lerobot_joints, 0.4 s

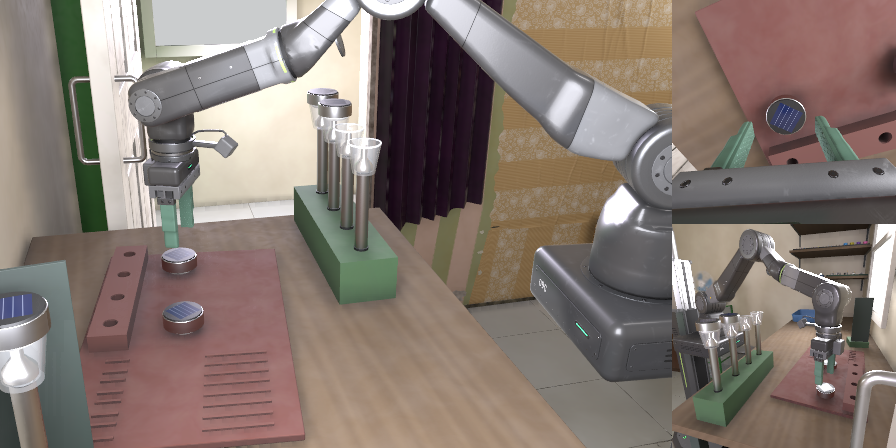R joints 14 66 44 0 70 0, 721 -229 80, 0 0 -100, 24 97 0, 70. Torso joints 455. Camera 628 818 527, -14 -91 -39, -99 14 1
{"j1.pos": 13.7, "j2.pos": 66.2, "j3.pos": 43.7, "j4.pos": -0.3, "j5.pos": 70.1, "j6.pos": 0.3, "grip.pos": 64, "t1.pos": 454.8}

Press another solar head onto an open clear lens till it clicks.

{"j1.pos": 13.5, "j2.pos": 67.7, "j3.pos": 43.4, "j4.pos": -0.2, "j5.pos": 68.6, "j6.pos": -0.1, "grip.pos": 64, "t1.pos": 454.9}
